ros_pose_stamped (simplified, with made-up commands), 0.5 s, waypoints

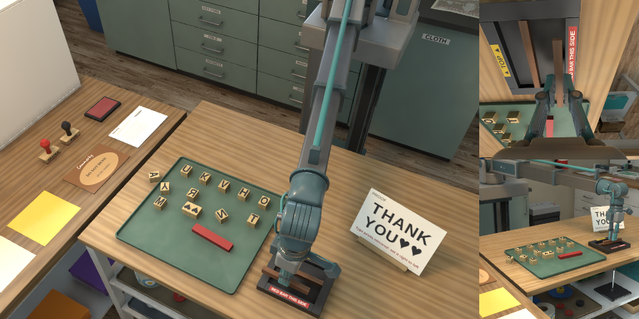R 998 193 67, 0 -5 -100, 100 0 0, 11. Camera 1484 329 997, -60 -32 -73, -47 88 0
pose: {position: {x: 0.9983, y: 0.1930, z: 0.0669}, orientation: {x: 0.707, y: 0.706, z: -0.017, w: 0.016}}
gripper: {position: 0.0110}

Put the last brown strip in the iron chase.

pose: {position: {x: 0.9969, y: 0.2119, z: 0.0565}, orientation: {x: 0.705, y: 0.709, z: -0.017, w: 0.017}}
gripper: {position: 0.0062}
